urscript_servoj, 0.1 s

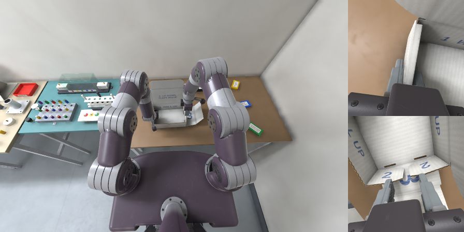R joints -12 51 15 91 -1 24 -75, 476 -105 94, 0 -1 -100, 100 -4 0, 48. L joints -11 60 18 105 12 -33 2, 483 134 25, 49 2 -87, 5 -100 0, 14. Torso joints 771. Base. Camera 7 -2 850, 49 -2 -87, -3 -100 0
servoj([-0.2018, 0.8825, 0.2560, 1.5822, -0.0171, 0.4186, -1.3105]) # right
rq_move(126) # right
servoj([-0.1895, 1.0524, 0.3098, 1.8391, 0.2170, -0.5711, 0.0267]) # left
rq_move(218) # left
set_torso([0.771])
set_base([0.000, 0.000, 0.0000])

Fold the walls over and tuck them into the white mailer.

servoj([-0.1270, 0.8264, 0.2636, 1.6271, -0.0161, 0.4263, -1.1131]) # right
rq_move(150) # right
servoj([-0.1903, 1.0735, 0.3201, 1.8255, 0.2092, -0.6044, 0.0346]) # left
rq_move(229) # left
set_torso([0.770])
